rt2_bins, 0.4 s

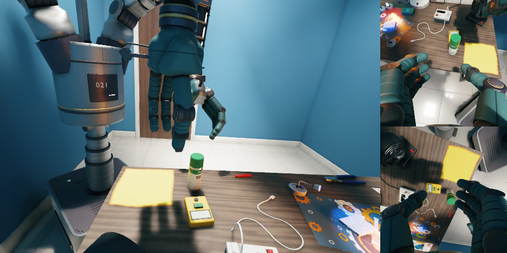R 792 -100 991, 0 -1 -100, -88 48 0, 90, tips 0 -67 232, 37 51 235, 0 51 235, -37 51 235. L 714 138 907, 59 -42 -69, -58 -81 -1, 99, tips 0 69 232, 37 -58 235, 0 -58 235, -37 -58 235. Camera 1107 -400 1161, -60 72 -34, 74 66 9

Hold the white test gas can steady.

0 135 186 111 128 128 183 165 128 134 127 128 123 127 128 123 127 128 123 127 142 101 95 100 93 98 148 128 124 128 128 128 127 128 128 127 128 128 127
